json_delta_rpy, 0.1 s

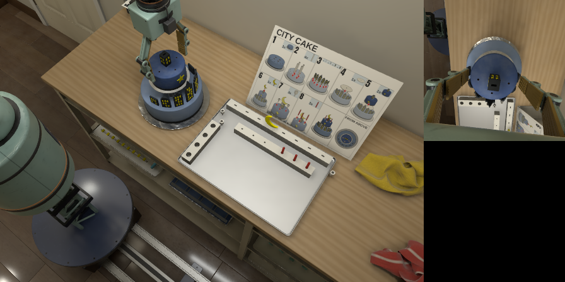R 521 -255 208, 0 0 -100, 99 -11 0, 136. Base. Camera 18 -824 1044, 37 30 -88, 58 -81 -3

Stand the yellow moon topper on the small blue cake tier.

{"arm": {"position": {"x": 3.4, "y": -15.2, "z": 14.9}, "rotation": {"roll": 0.3, "pitch": 0.2, "yaw": -3.8}}}
